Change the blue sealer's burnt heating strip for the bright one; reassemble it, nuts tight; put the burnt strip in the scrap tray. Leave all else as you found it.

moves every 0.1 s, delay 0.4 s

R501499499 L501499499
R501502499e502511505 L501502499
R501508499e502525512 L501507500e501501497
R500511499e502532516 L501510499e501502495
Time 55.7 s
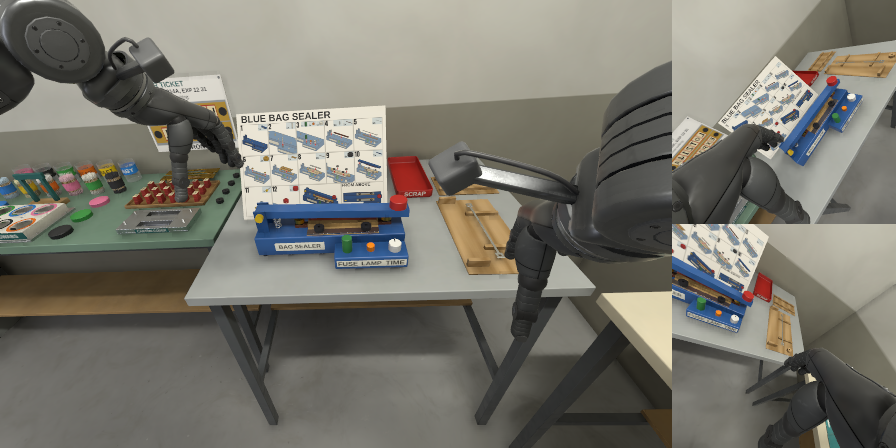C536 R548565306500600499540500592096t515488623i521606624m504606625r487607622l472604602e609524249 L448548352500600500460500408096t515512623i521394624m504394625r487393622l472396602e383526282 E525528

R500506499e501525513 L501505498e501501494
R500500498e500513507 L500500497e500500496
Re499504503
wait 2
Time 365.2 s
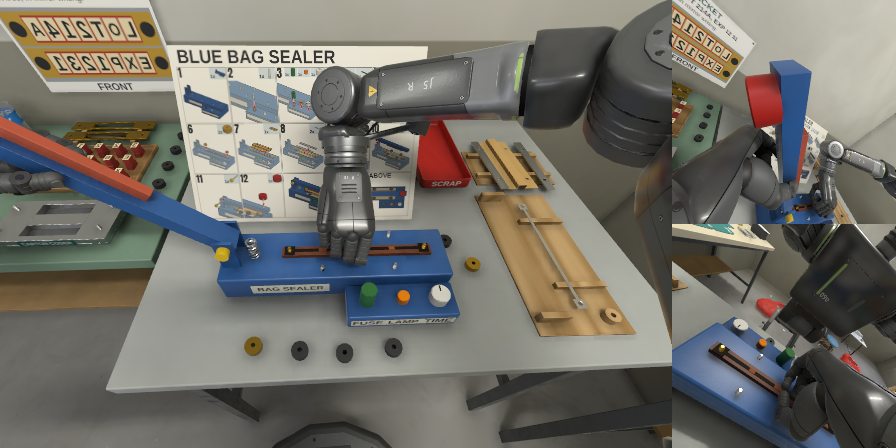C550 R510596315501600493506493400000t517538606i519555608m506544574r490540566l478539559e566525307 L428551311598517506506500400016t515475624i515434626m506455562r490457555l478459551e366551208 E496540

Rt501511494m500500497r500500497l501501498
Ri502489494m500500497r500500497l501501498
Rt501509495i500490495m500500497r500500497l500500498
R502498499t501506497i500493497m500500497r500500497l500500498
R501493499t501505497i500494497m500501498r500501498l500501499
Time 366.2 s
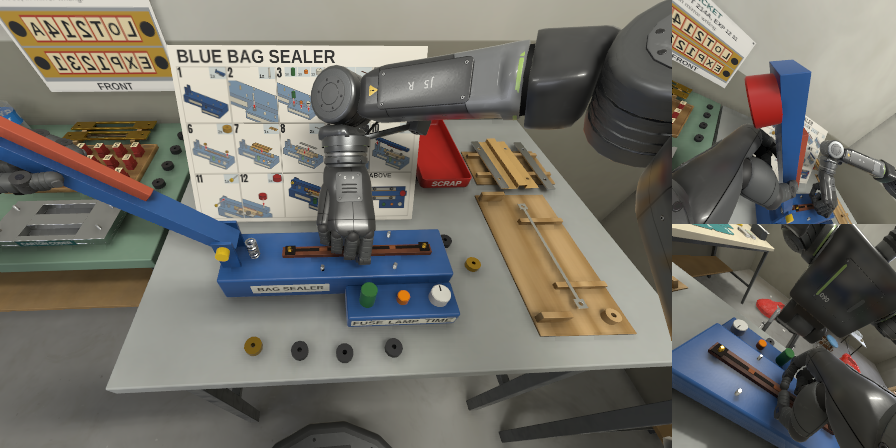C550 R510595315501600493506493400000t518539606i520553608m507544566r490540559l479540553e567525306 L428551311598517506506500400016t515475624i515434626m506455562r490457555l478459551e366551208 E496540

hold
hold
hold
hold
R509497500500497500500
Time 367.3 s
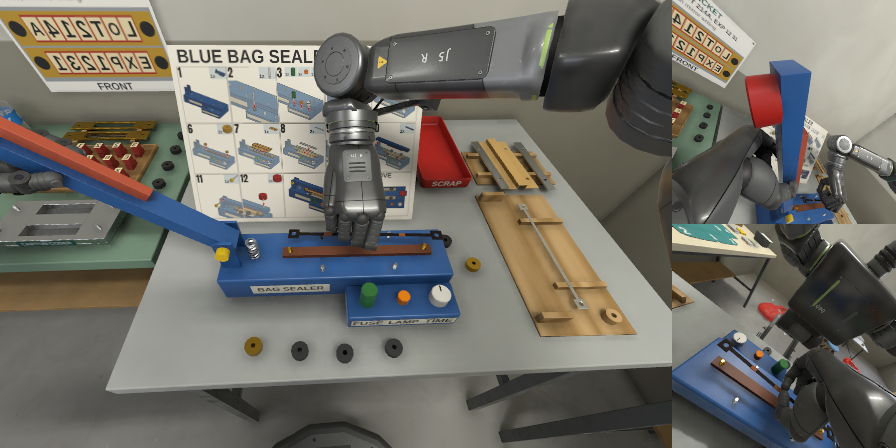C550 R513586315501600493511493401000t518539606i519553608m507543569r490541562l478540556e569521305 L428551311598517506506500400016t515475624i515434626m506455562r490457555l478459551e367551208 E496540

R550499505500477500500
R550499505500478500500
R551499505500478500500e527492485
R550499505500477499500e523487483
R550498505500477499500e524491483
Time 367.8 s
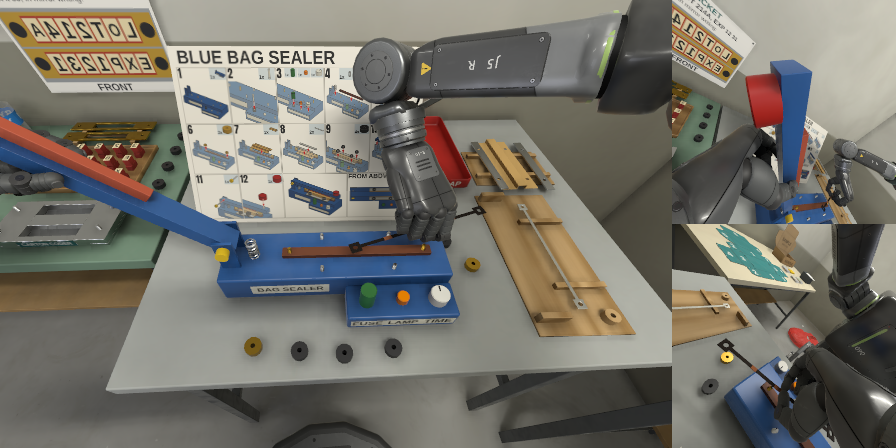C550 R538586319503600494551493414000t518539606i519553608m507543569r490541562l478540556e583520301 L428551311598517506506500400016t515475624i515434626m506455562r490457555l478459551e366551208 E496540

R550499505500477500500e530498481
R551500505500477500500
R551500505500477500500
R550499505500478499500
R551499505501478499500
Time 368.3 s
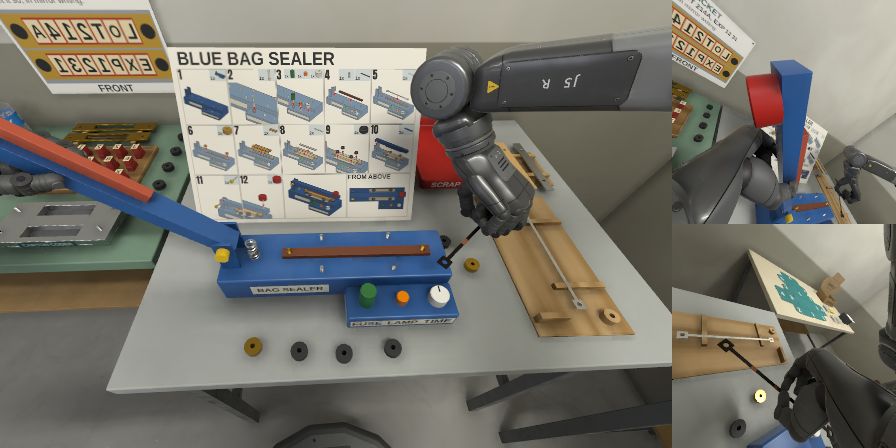C550 R564586323505600495580493441000t518539606i519553608m507543569r490541562l478540556e598517292 L428551311598517506506500400016t515475624i515434626m506455562r490457555l478459551e366551208 E496540

R550500505501477500500
R549503506500477500500
R547508505500478499500
R537520504500480499500
R525531502501482500500e521529480
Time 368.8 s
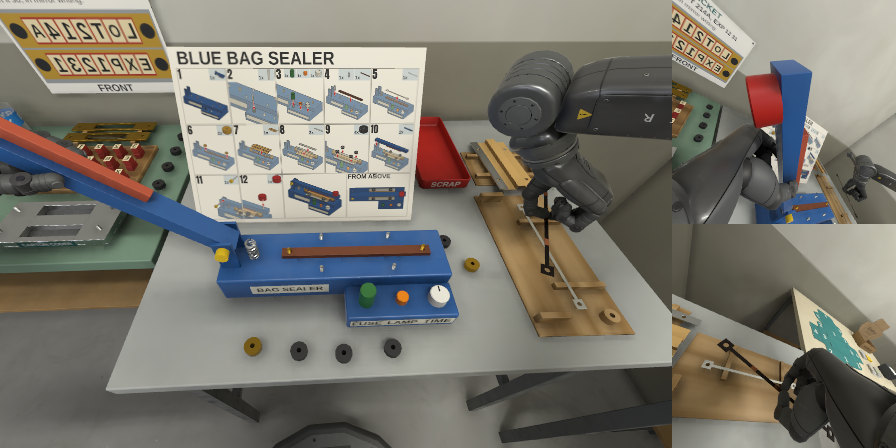C550 R590586326506600497597493478000t518539606i519553608m507543569r490541562l478540556e617521278 L428551311598517506506500400016t515475624i515434626m506455562r490457555l478459551e366551208 E496540

R512533501501489500500e513527491
R504527500e505519500
R500518500e501510503
R500511499e500506502
Re500503501
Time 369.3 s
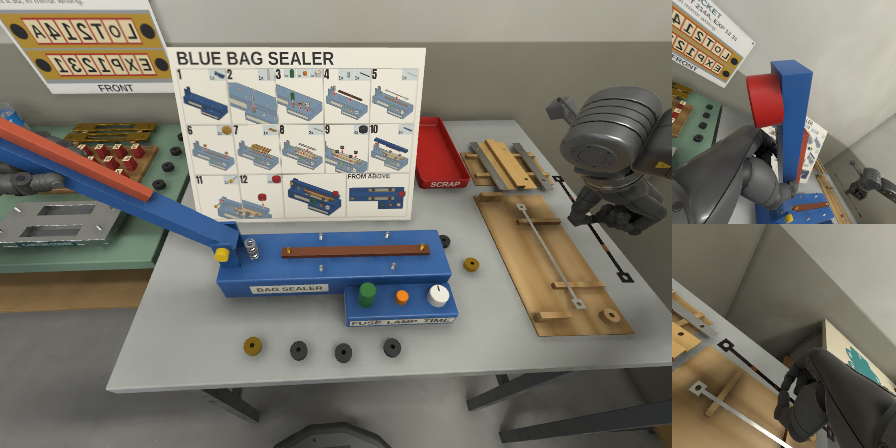C550 R608594329507600498599493511000t518539606i519553608m507543569r490541562l478540556e628530268 L428551311598517506506500400016t515475624i515434626m506455562r490457555l478459551e366551208 E496540

R500500499
hold
hold
hold
hold
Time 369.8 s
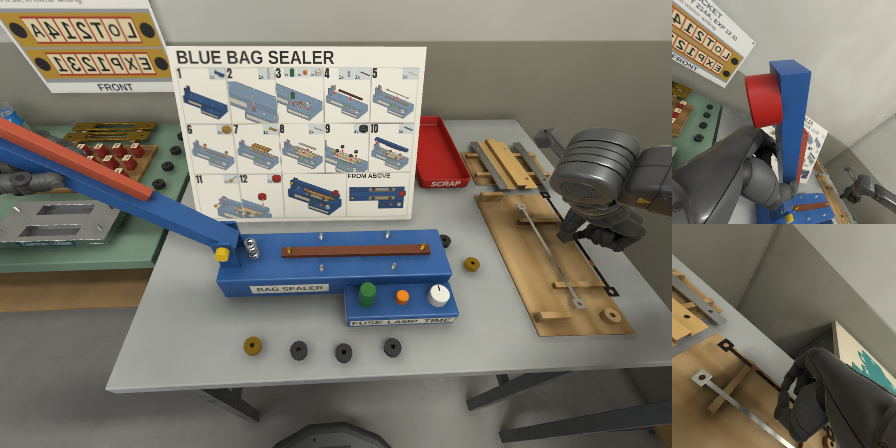C550 R609603329507600499599493514000t518539606i519553608m507543569r490541562l478540556e629536267 L428551311598517506506500400016t515475624i515434626m506455562r490457555l478459551e366551208 E496540

hold
hold
hold
R500499500
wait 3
R500505500
R501511500
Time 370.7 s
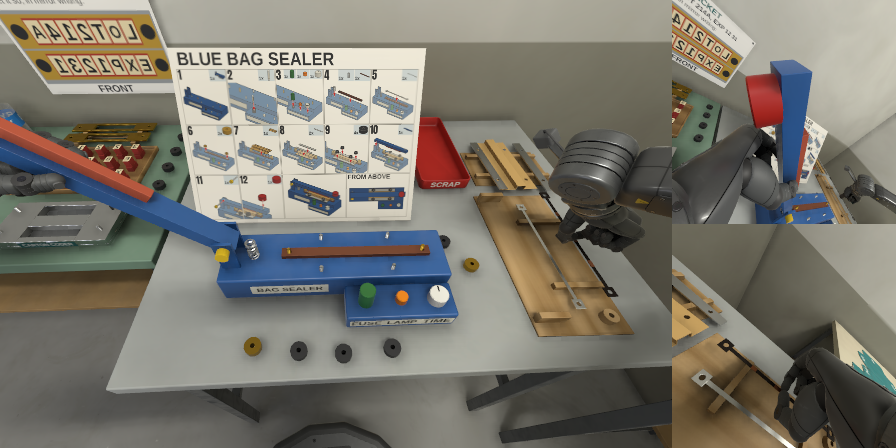C550 R608604329507600499599493514000t518539606i519553608m507543569r490541562l478540556e629536268 L428551311598517506506500400016t515475624i515434626m506455562r490457555l478459551e366551208 E496540

R501513500
R501511500e500507504
R500507500e500506502
Re501503500
hold
hold
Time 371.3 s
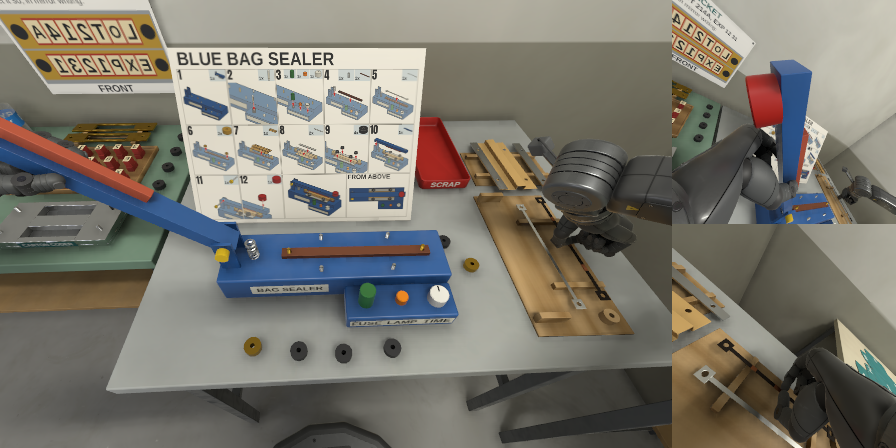C550 R609608330507600499599493514000t518539606i519553608m507543569r490541562l478540556e629538269 L428551311598517506506500400016t515475624i515434626m506455562r490457555l478459551e366551208 E496540

Rt500502499i500499499
R501499499t499500500i500499500
Rt500499500i500501500
Rt500498500i500502500
Rt501497500i500503500
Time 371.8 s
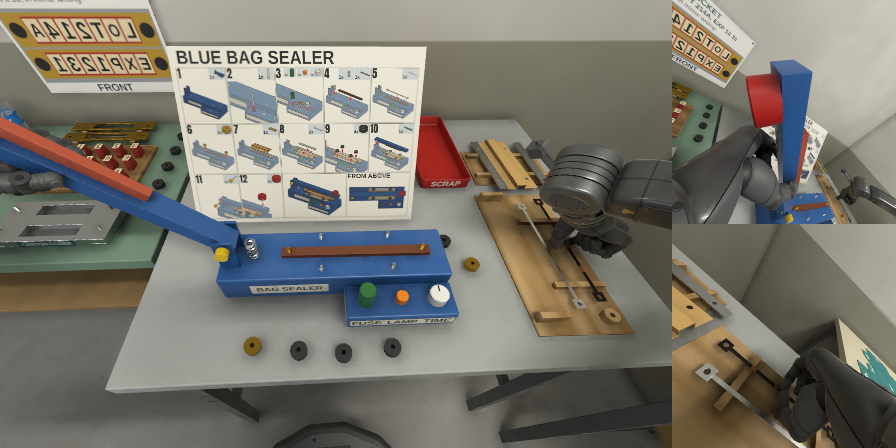C550 R609609329507600499599493514000t518539606i519553608m507543569r490541562l478540556e629539269 L428551311598517506506500400016t515475624i515434626m506455562r490457555l478459551e366551208 E496540

Rt500496500i499504500
Rt500495500i499507500m500500502r500500502l500500502
hold
Rm500500502r500500502
Rm500500502r500500502l500500502
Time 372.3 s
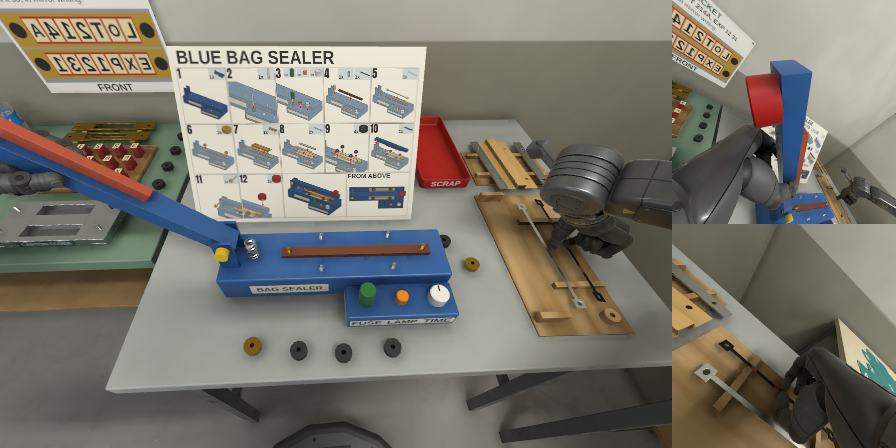C550 R609609329507600499599493514000t518536606i519555608m507543569r490541562l478540556e629539269 L428551311598517506506500400016t515475624i515434626m506455562r490457555l478459551e366551208 E496540

Rm500500502
Rm500500502r500500502l501500501
Rm500500502l501500501
hold
hold
hold
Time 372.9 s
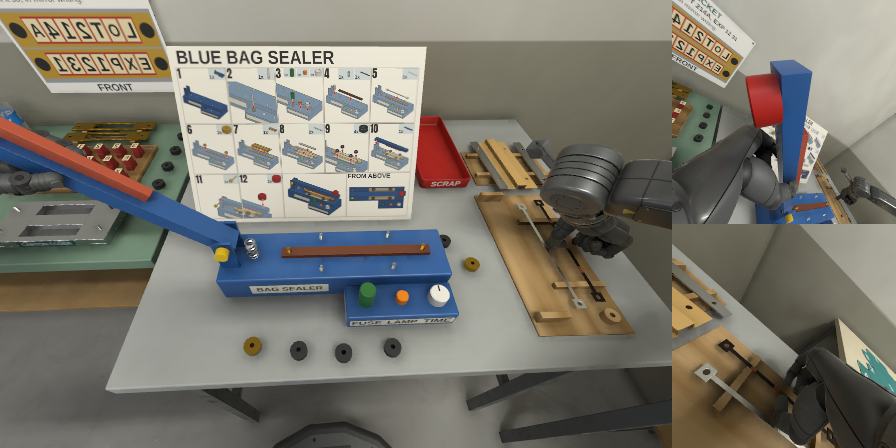C550 R609609329507600499599493514006t518532606i518562608m507543573r490541565l478539559e629539269 L428551311598517506506500400016t515475624i515434626m506455562r490457555l478459551e366551208 E496540

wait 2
R500495499
R500489499
R495484498500500501500
R485484495500499503500
R478489493501498504500
R477495493501498505500
R483500495501499504500
R493505497
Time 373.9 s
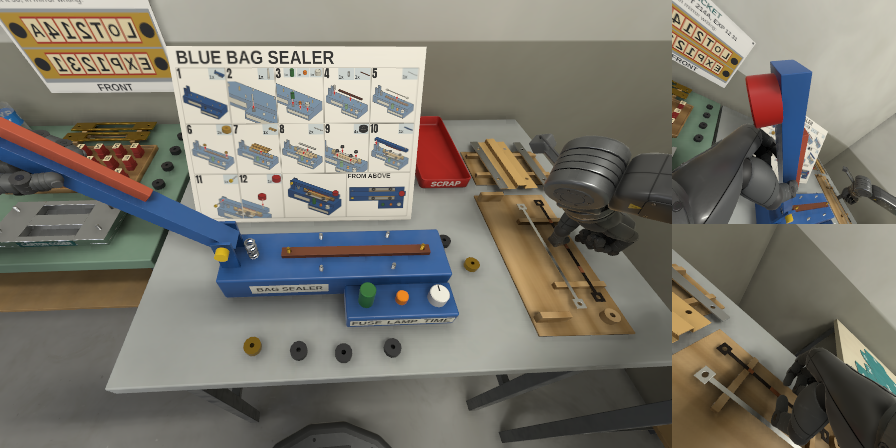C550 R608605329507600499599494514006t518532606i518562608m507543574r490541566l479539560e629538268 L428551311598517506506500400016t515475624i515434626m506455562r490457555l478459551e366551208 E496540

R499506499
hold
hold
hold
hold
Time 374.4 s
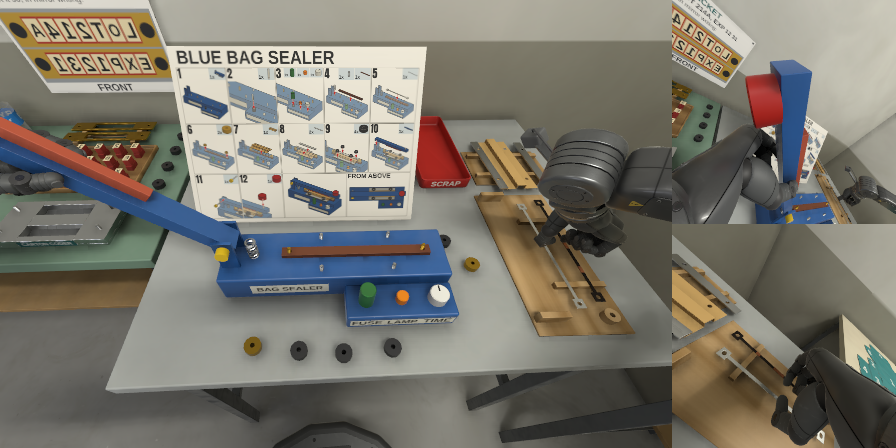C550 R599604327501600500599499516006t518532606i518562608m507543574r490541566l479539560e629537269 L428551311598517506506500400016t515475624i515434626m506455562r490457555l478459551e366551208 E496540

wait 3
R500505499
R501510498
R501512498
R501510498
R500505499
hold
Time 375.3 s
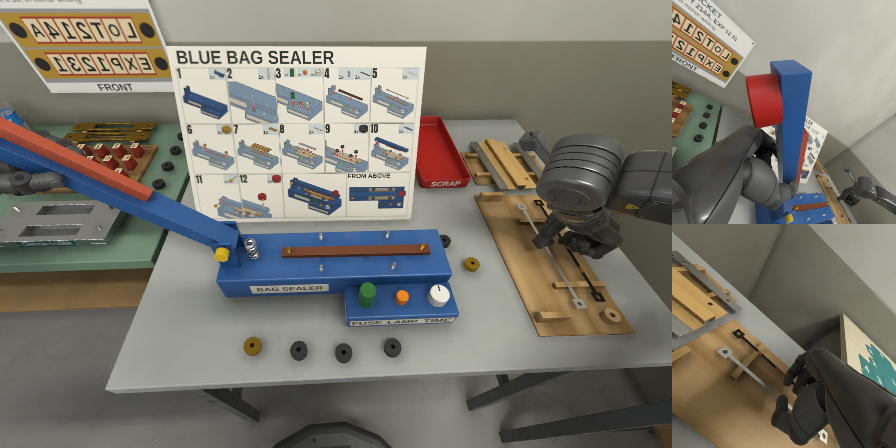C550 R599606327500600500599500517006t518532606i518562608m507543574r490541566l479539560e628538270 L428551311598517506506500400016t515475624i515434626m506455562r490457555l478459551e366551208 E496540

hold
hold
Rt500505500i500495500
hold
Ri501495500
